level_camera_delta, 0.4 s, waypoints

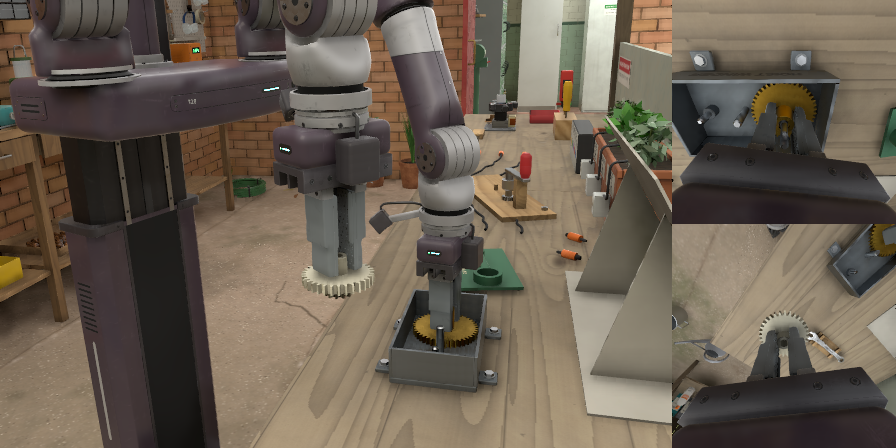R -7 204 545, 0 100 1, 81 0 59, 17. L 132 382 778, 0 100 0, 45 0 89, 23. Base. Camera 416, -1 30 95, 100 4 0

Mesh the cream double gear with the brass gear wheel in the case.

R500500500500500500483 L500500500500500500515 B500500500
